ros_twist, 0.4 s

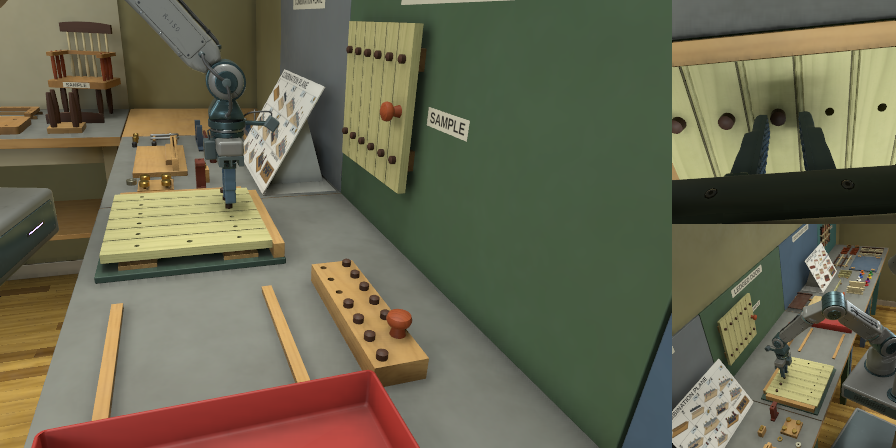R 477 278 884, 0 1 -100, 22 -98 -1, 25. Base. Camera 581 -662 1212, 11 92 -38, 99 -10 5

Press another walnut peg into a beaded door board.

twist: {linear: {x: 0.105, y: -0.182, z: 0.004}, angular: {x: 0.00, y: 0.00, z: 0.00}}
gripper: {position: 0.025}
cmd_vel: {linear: {x: 0.000, y: 0.000}, angular: {z: 0.000}}
